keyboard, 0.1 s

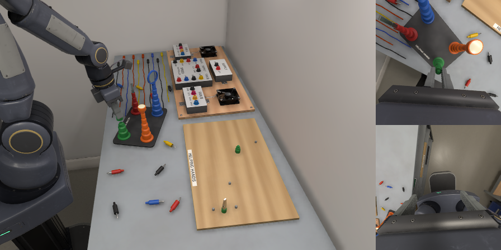R -434 347 240, 0 100 0, -90 0 -44, 110. L -250 557 731, 12 99 8, 53 0 -85, 15. Base. Camera 671, -2 64 76, 100 3 0

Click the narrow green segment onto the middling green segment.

L> f3 s1 x15
